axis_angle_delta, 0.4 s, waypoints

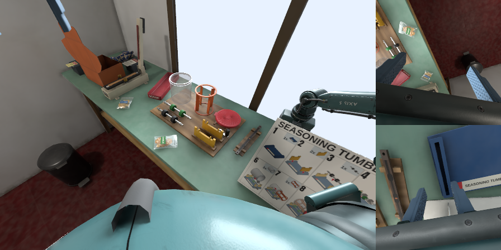R 390 -542 95, 0 0 -100, -73 -69 0, 44. L 495 184 539, 0 0 -100, 0 100 0, 110. Base. Head -15 48. Camera 105 -20 623, 65 -17 -74, -26 -97 0

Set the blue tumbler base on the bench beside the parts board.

right position: -0.1 -1.7 -7.0; rotation: 0.44 0.80 0.40 0.2
left position: 0.0 0.0 0.0
base: 0.0 0.0 0.0
